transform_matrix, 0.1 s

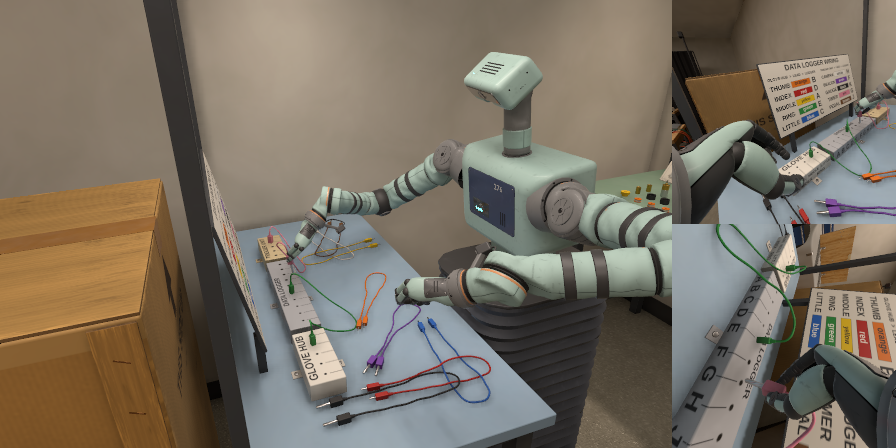R 577 -247 938, 52 -35 -78, 55 83 -1, 3, tips 15 27 104, 14 49 105, 6 37 53. L 439 242 1057, 1 -63 -77, -95 25 -21, 14, tips 13 -20 104, 13 -58 105, 5 -36 62. Base. Camera 766 888 1535, -26 -88 -40, -95 30 -5
right matrix: -0.651 0.553 0.520 0.577 0.428 0.833 -0.351 -0.247 -0.627 -0.006 -0.779 0.938; gripper: 0.003; thumb: 0.015 0.027 0.104; index: 0.014 0.049 0.105; middle: 0.006 0.037 0.053
left matrix: -0.325 -0.946 0.006 0.439 -0.732 0.248 -0.635 0.242 0.599 -0.211 -0.773 1.057; gripper: 0.014; thumb: 0.013 -0.020 0.104; index: 0.013 -0.058 0.105; middle: 0.005 -0.036 0.062
base: 0.000 0.000 0.000

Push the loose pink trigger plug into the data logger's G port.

right matrix: -0.646 0.534 0.545 0.592 0.407 0.845 -0.346 -0.247 -0.646 -0.002 -0.764 0.930; gripper: 0.000; thumb: 0.016 0.048 0.095; index: 0.017 0.029 0.095; middle: 0.006 0.037 0.054
left matrix: -0.326 -0.945 0.006 0.439 -0.732 0.249 -0.634 0.243 0.598 -0.211 -0.773 1.057
